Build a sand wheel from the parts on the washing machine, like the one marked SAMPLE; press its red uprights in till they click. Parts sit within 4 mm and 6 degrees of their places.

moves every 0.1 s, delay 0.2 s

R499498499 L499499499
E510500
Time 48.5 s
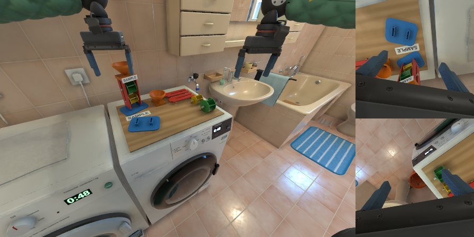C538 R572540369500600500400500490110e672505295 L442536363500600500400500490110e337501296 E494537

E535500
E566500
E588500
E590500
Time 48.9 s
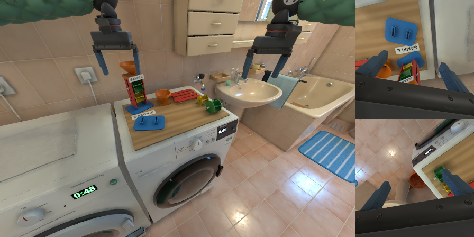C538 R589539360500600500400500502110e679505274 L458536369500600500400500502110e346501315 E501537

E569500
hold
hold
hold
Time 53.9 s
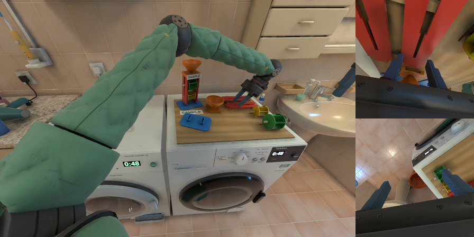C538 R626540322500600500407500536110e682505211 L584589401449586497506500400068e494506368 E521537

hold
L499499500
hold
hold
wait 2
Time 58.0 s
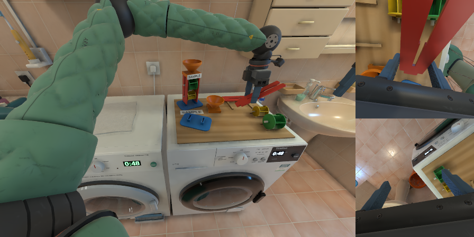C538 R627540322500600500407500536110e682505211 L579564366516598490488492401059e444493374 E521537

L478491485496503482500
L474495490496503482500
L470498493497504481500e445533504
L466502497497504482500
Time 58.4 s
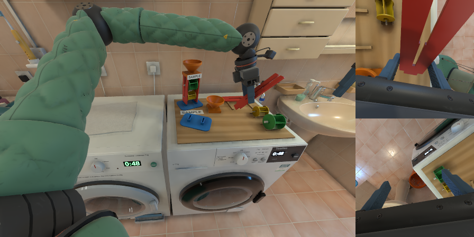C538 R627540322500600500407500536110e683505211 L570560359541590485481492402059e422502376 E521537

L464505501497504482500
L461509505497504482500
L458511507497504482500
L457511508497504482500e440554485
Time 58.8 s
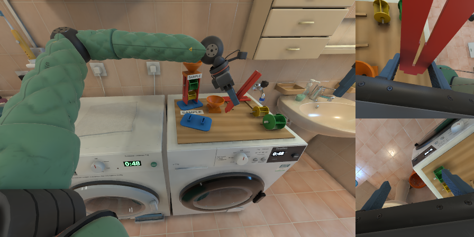C538 R627540322500600500407500536110e683505211 L555562360562576479473495404059e395519374 E521537

L458511507497504482500e444551480
L460511507497504484500e451551479
L466512506498503486500e461546480
L479516503498502491500e479533488
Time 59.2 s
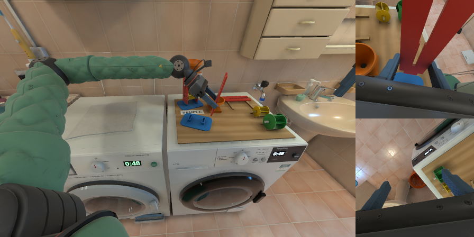C538 R627539322500600500407500536110e683505211 L538567363578556472467499406059e370541366 E521537

L493518500e493519497
L500511499e502507502
L500503499
L500498499
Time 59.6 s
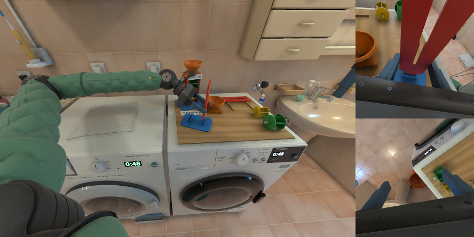C538 R627540323500600500407500536110e684505211 L533574364582549470466500406059e363550362 E521537

hold
hold
hold
hold
L500499499
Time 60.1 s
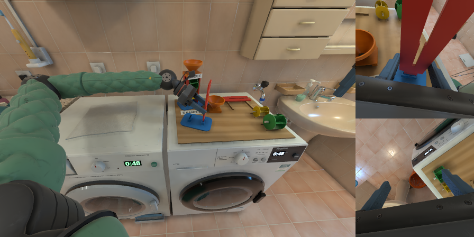C538 R627539323500600500407500536110e683505211 L533574364581550470466500406059e363550362 E521537

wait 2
L500498499
hold
L499499499
L499501500
L499503500
L499504499
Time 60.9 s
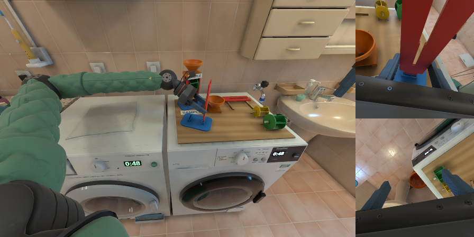C538 R627539323500600500407500536110e683505211 L533575364581550470466500406059e363550362 E521537

L499506499
L499509499
L500510499
L501509498
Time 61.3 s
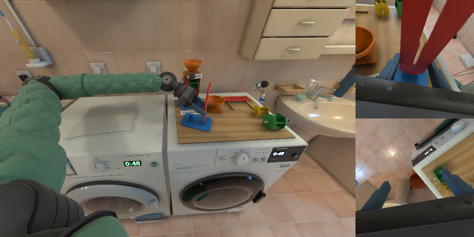C538 R627539323500600500407500536110e683505211 L533578364581550470466500406059e363551362 E521537

L502506498
hold
L501502499
L500498499
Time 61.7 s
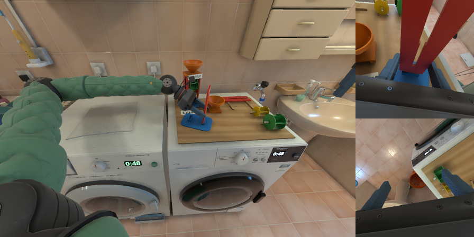C538 R627539323500600500407500536110e684505212 L533580365582550470466500406059e364552363 E521537

L500496499
hold
hold
L498497499
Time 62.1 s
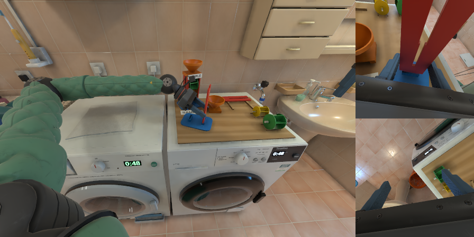C538 R627540323500600500407500536110e683505211 L533579364581550470466500406059e364552362 E521537

hold
hold
hold
L500500499
L500501499500500500517
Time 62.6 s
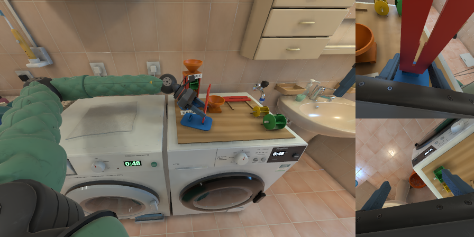C538 R627539322500600500407500536110e683505211 L533579364581550470466500406059e363552362 E521537

L499501499
hold
hold
L499499499500500500500
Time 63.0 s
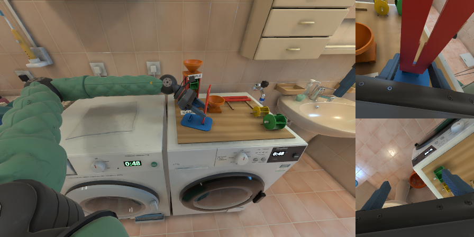C538 R627539322500600500407500536110e683505211 L533580364582550470465500406059e363552362 E521537

hold
R498499501500501500496 L498498500
R493502509498503502500 L489493502
R488505520496506505490 L480486503501500501500
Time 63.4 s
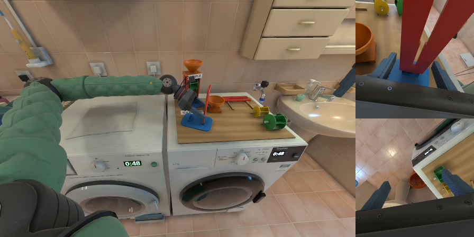C538 R627540323500600500407500536110e683505212 L533580364582550470465500406076e363552362 E521537

R482509531495509507500 L473478498502500505500e484485487
R477511539494512509494e489485547 L471471488503500509500
R476512541493513510500e487487551 L471466480504500512500
R476513541493513510494e487492551 L473464475505500514500
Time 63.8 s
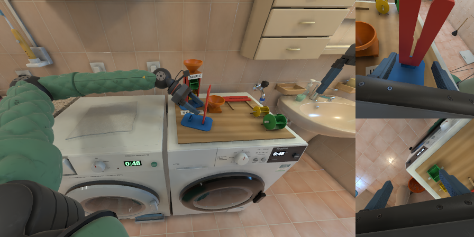C538 R620544335489599493413494548094e680500225 L523571363578556472466500406076e356546355 E521537

R477514541493513510500e488498551 L473463474506500515500
R479514540493513510494e488501548 L474463474506500514500
R480516539494513510500e488504546 L473463473505501514500
R480517537494513510497e489508543 L473464474505501515500
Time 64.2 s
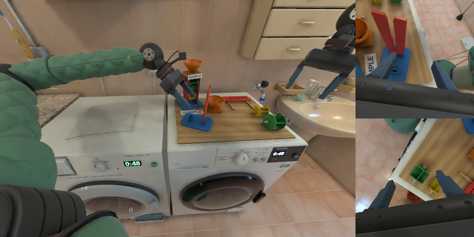C538 R610550354472595485425489565082e675497245 L511556352565573477466501406076e352535350 E521537

R480518536493513510500e490512541 L473462473505500515500
R481519536493513510500e489515543 L473462472505500515500
R483520534494513510500e490517539 L473461473505501515500
R485521532494513510495e492520535 L473462474505501515500
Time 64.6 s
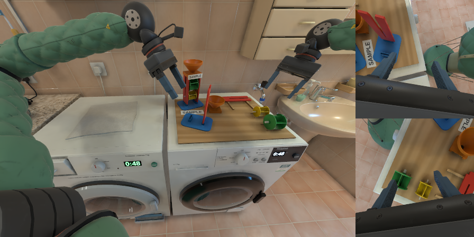C538 R602558370456588482441487580079e671501262 L499540341548586483466500406076e351524346 E521537

R485523531493513511500e492523534 L473461473505500515500
R486524531493513511500e492524533 L472460472506500515500
R487525530493513510500 L473461473505501515500
R487524528493513510496 L473462473505501515500
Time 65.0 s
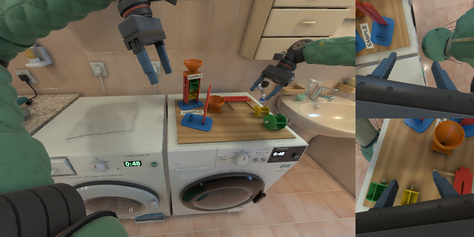C538 R595568385440578483460489591074e668509274 L486524330528596491466501406076e353512342 E521537

R487525529493514510500 L473462474505500515500
R487524530494514510500e492529527 L476463476505500514534
R487524532494513510500e489529529 L481470480503500511500
R489522534494512509500e486529531 L487480486502500508500
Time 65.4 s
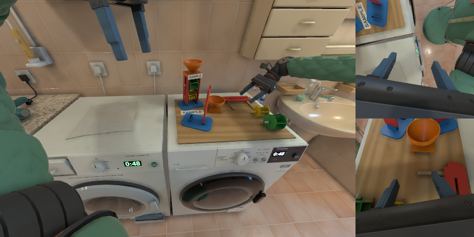C538 R589580398426566488480495598070e665520285 L475509320508600498466501406079e356500339 E521537

R491515539496509507500e480526536 L493489492
R493507542498505504497
R496502535
R498499523
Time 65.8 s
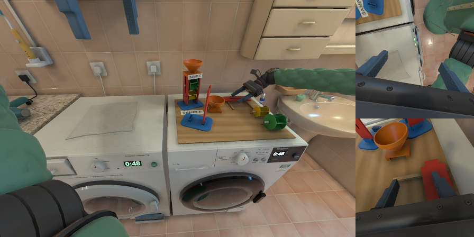C538 R585587415419558493493501600070e658529298 L471504317501600500466500406110e357496338 E521537

R500497511
R500497502
hold
hold
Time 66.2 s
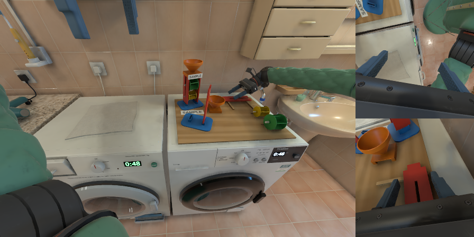C538 R584587422418558494493501600067e654531302 L471504316501600500466500406110e357496337 E521537

hold
hold
hold
hold
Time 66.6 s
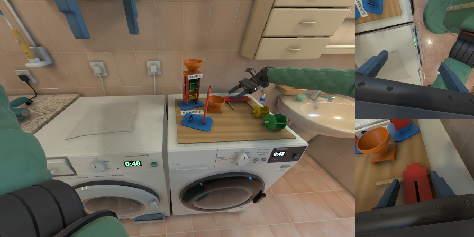C538 R584587422418558494493500600067e654531302 L471504316501600500466500406110e357496338 E521537

hold
R501498498
R501497497 L502499498
L502499497
R501498498
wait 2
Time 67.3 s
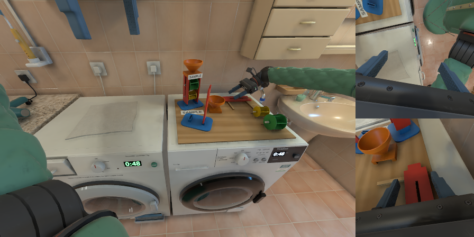C538 R584587421418558494493500600067e654531302 L471504316501600500466500406110e358496338 E521537

R501507499
R501515500e494512509
R501516500
R500511499
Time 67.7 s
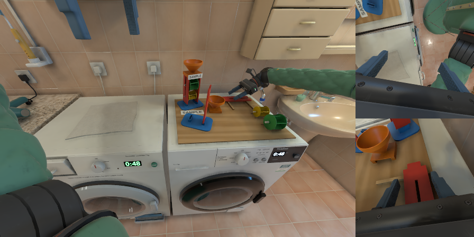C538 R585590422418558494493500600067e654532303 L471504316501600500466500406110e358496338 E521537

hold
R501499498501501500500
R501498499
R501499499500500500460
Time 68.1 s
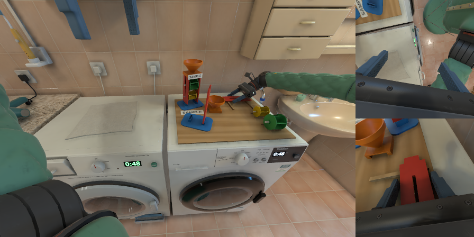C538 R585594422418558495493500600067e654534303 L471504316501600500466500406110e358496338 E521537

R500499499500500500460
R500498499500500500460
R500498499500500500490
R500494494500500500490
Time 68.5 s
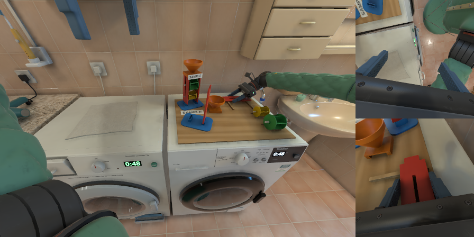C538 R585594422418558495494500600059e654534303 L471504316501600500466500406110e358496338 E521537

R501487485500500500490
R507481477 L501498498
R516482473e515493480
R517480468e516490478
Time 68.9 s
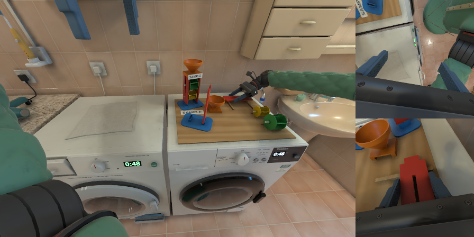C538 R586590416419558495494500600059e658531298 L471504316501600500466500406110e358496338 E521537

R507473464e516486474
R495466462e514483474
R486463461e512482475
R482463462e509482477
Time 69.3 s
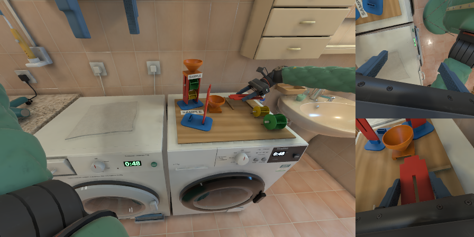C538 R588578402418558495494500600059e666523284 L471504316501600500466500406110e357496338 E521537

R481463462e508483478
R481463463e506482479
R480462465500500499500e503480481
R477462466499500496500e498475484
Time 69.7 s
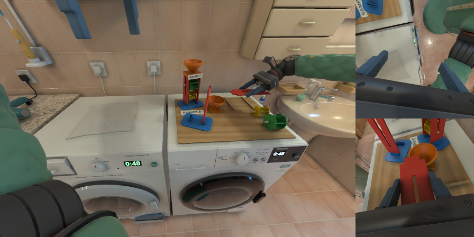C538 R580563386419558495494500600059e671514272 L471504316501600500466500406110e358496338 E521537

R474462468499501493500e493469487
R471466474498502490500e486462493
R467467479498503486500e476453499
R467471486498503483500
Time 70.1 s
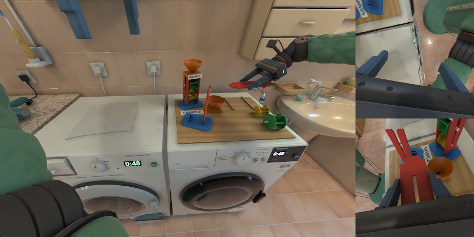C538 R569548373424565496496502600059e669499264 L472504316500600500466500406110e357496338 E521537

R470479492497504481500
R472482497497504481500
R474484500497504481500e452453515
R475485500498504481500e448455514
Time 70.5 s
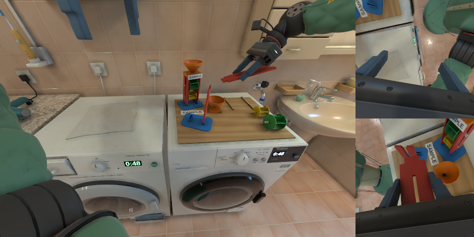C538 R556538370444583496503506600059e654477265 L472504317501600500466500406110e358496338 E521537

R475485500498504481500e445458514
R475485500498504481500e444463515
R475484500497504481500e441466515
R476487500497504482500e440470515
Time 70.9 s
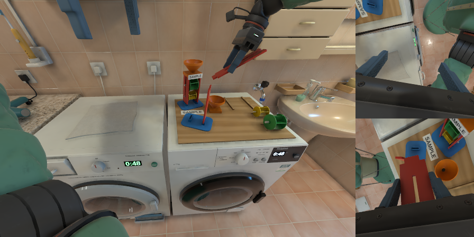C538 R545532370470595495511508599059e631457269 L472504317501600500466500406110e358496338 E521537

R477491500498503482500e443477516
R478498500498503481500e453490523
R479506499498504482500e455496526
R481515500497504482500
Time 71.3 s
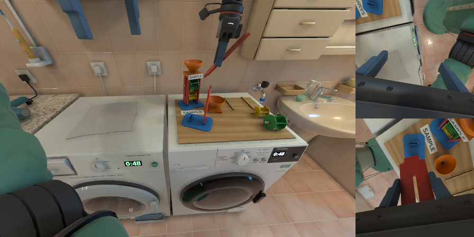C538 R534529371497600492519508598059e608447274 L472504317501600500466500406110e359496339 E521537

R481522499497504482500
R482532498498504482500e457508534
R484541497498503482500e460515537
R487547498498503483500e452515535
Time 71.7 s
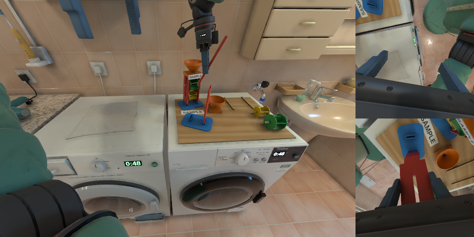C538 R526539371524596487527506596059e588445284 L472504317501600500466500406110e359495339 E521537

R487549497498503483500e447517535
R487545497498503485500e463526539
R489543497498503486500e480537544
R493538498499502490500e490537541
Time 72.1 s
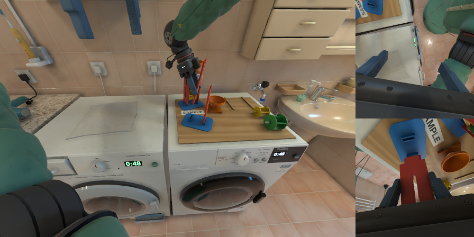C538 R520560370546587482533502594059e570452297 L472504316501600500466500406110e360495338 E521537

R497528499
R499517498500500499500
R500507497
hold
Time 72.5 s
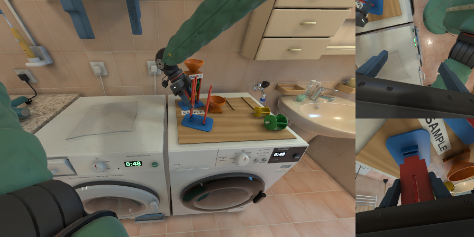C538 R518574370554582480535500594059e567462307 L473504316500600500466500406110e360495338 E521537

hold
hold
hold
hold
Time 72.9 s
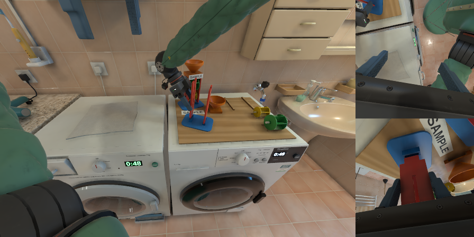C538 R518574370554582480535500594059e567462307 L473504316501600500466500406110e360495338 E521537

R501498499
hold
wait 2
R501501499e502510509
R501503499e507514512
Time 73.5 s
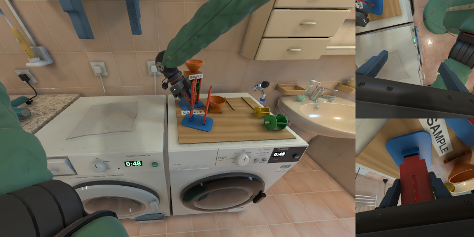C538 R518574370554582480535500594059e567462307 L473504316501600500466500406110e360495338 E521537

R501504499e509516513
R500505499e507516513
R500508498e502514512
R500510499
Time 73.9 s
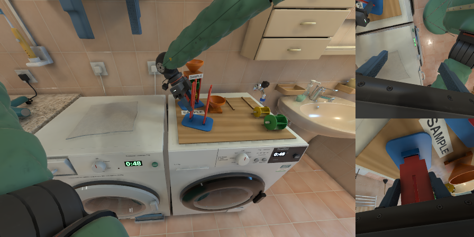C538 R518576370554582480535500594059e572466311 L473504316501600500466500406110e360495338 E521537

R501510498
R503509498
R503507498
R503506498
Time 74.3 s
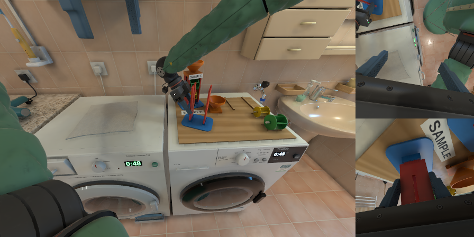C538 R518580370554582480535500594059e572468312 L472504316501600500466500406110e360495338 E521537

R502501499
R501497499
R501496499
hold
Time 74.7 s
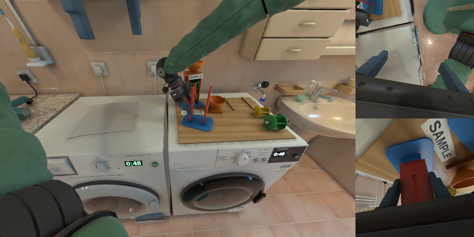C538 R518580370554582480535500594059e572468313 L473504317501600500466500406110e360495339 E521537

hold
hold
hold
R500498499
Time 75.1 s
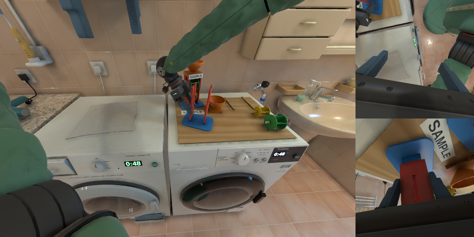C538 R518579370554582480535500594059e572468312 L473504316501600500466500406110e360495338 E521537

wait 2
R500499498500500500517
hold
R501499499
hold
